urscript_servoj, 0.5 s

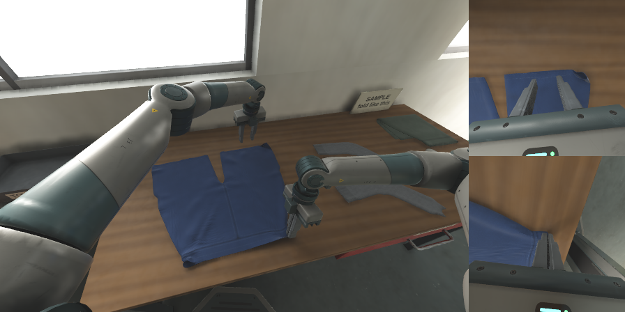R joints 76 45 -100 131 -96 81 160, 364 -184 830, -25 3 -97, -93 -28 24, 2. L joints 90 -6 -111 41 -81 73 68, 787 -34 887, 13 4 -99, 36 -93 0, 45. Torso joints 714. Base. Head 2 46. Camera 137 1 1439, 69 3 -72, 4 -100 0
servoj([1.3190, 0.7871, -1.7466, 2.2827, -1.6842, 1.4110, 2.7885]) # right
rq_move(252) # right
servoj([1.5721, -0.1016, -1.9416, 0.7178, -1.4167, 1.2687, 1.1839]) # left
rq_move(164) # left
set_torso([0.714])
set_base([0.000, 0.000, 0.0000])
set_head([0.0353, 0.8029])

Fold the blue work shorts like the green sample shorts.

servoj([1.3152, 0.6079, -1.7324, 2.2225, -1.6709, 1.4331, 2.8396]) # right
rq_move(255) # right
servoj([1.5717, -0.1002, -1.9421, 0.7202, -1.4175, 1.2670, 1.1852]) # left
set_base([0.004, -0.032, -0.0640])
set_head([0.0382, 0.8036])
